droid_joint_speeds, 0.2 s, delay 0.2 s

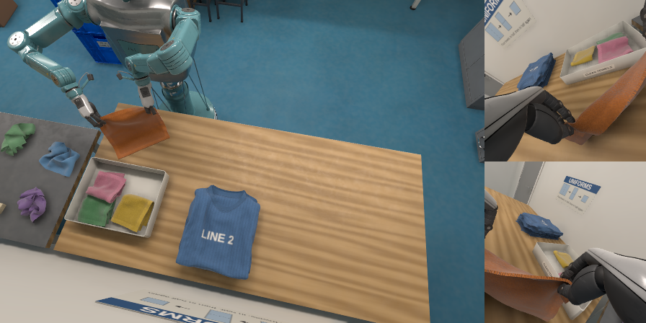R joints 81 51 -79 120 54 -48 48, 500 -86 966, 7 28 -96, 83 52 22, 0, tips 14 45 122, 21 53 125, 4 55 124. L joints 122 15 -120 134 70 -84 156, 382 89 934, 0 -11 -99, -83 -56 6, 0, tips 12 -42 123, 23 -53 125, 3 -56 125. Torso joints 278. Base. Camera 956 658 1982, -36 -8 -93, -20 98 -1

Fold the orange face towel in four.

[-0.15, 0.16, -0.10, 0.12, -0.06, 0.03, -0.02, 1.00, 0.000, 0.000, 0.000, 0.000, 0.000, 0.000, 0.000, 0.000, 0.000, -0.45, 0.00, 0.10, -0.01, -0.22, -0.09, 0.07, 1.00, 0.000, 0.000, 0.000, 0.000, 0.000, 0.000, 0.000, 0.000, 0.000, 0.015, 0.000, 0.000, 0.00]
